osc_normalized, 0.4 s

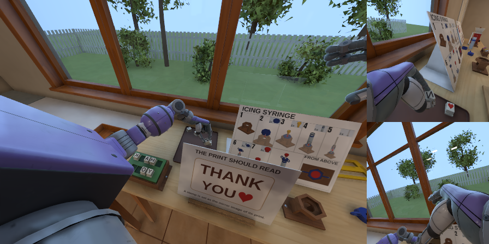R 427 -34 492, -11 85 -52, 89 32 33, 96, tips 15 -12 123, 21 106 124, 4 106 125, -13 107 122. L 499 210 89, -26 -55 -79, -91 42 0, 9, tips 15 -29 124, 15 -62 125, 7 -44 64, -10 -42 56. Base. Camera 99 51 559, 60 46 -65, 61 -79 0

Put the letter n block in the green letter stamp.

[0.000, 0.000, 0.000, 0.000, 0.000, 0.000, -1.00, 0.000, 0.000, 0.000, 0.000, 0.000, 0.000, 0.000, 0.000, 0.000, 0.000, 0.000, 0.000, -0.038, 0.031, 0.050, -0.012, -0.027, 0.028, 1.00, 0.000, 0.000, 0.000, 0.000, 0.000, 0.000, 0.000, 0.000, 0.000, 0.000, 0.000, 0.000, 0.000, 0.000, 0.000]
